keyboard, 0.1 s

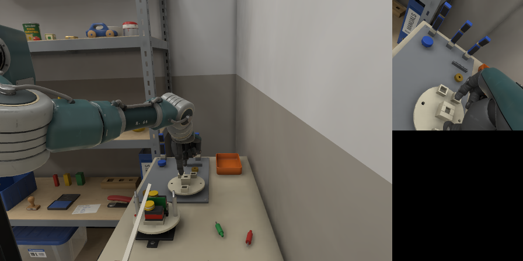R -52 315 650, 1 100 0, 16 0 99, 24, tips 15 20 125, 16 74 126, 6 43 74, -10 40 66, -22 39 59. Base. Camera 397, -1 30 95, 100 4 0

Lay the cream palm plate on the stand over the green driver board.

> f2 w1 q1
